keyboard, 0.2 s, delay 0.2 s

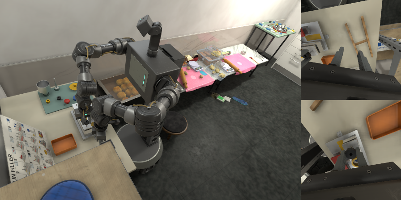R -237 976 699, 1 100 0, -92 1 -39, 29. L -117 916 549, 0 100 0, 20 0 -98, 41. Base. Camera 1118, 12 71 70, 99 -17 0

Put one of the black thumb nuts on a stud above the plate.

R> f2 x28
